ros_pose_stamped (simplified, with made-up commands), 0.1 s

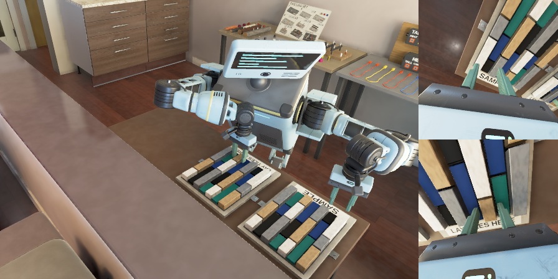R 315 22 41, 0 0 -100, -28 -96 0, 40. L 475 433 141, 0 -1 -100, 0 -100 1, 40. Base. Camera 1289 375 842, -73 -37 -58, -49 87 6
right_pose: {position: {x: 0.3154, y: 0.0221, z: 0.0412}, orientation: {x: -0.990, y: 0.143, z: 0.000, w: 0.000}}
right_gripper: {position: 0.0404}
left_pose: {position: {x: 0.4754, y: 0.4329, z: 0.1407}, orientation: {x: 1.000, y: 0.001, z: 0.000, w: 0.005}}
left_gripper: {position: 0.0402}
base: {forward: 0.0000, left: 0.0000, turn_left: 0.000}

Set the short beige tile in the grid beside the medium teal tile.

right_pose: {position: {x: 0.3155, y: 0.0221, z: 0.0573}, orientation: {x: -0.990, y: 0.143, z: 0.000, w: 0.000}}
left_pose: {position: {x: 0.4751, y: 0.4329, z: 0.1406}, orientation: {x: 1.000, y: 0.001, z: 0.000, w: 0.005}}
left_gripper: {position: 0.0802}
